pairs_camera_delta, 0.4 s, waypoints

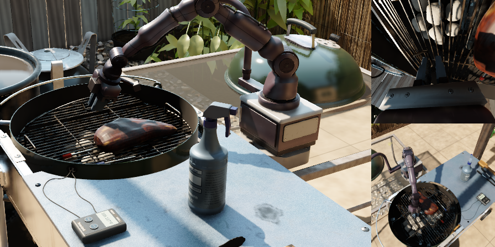R -276 -58 1849, -43 74 51, 48 67 -57, 14. Camera 1641, 2 -90 -44

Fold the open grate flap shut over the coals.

position x=-1 y=-3 z=+1 rotation rx=+0.3 ry=-0.3 rz=+0.3 grip=+3
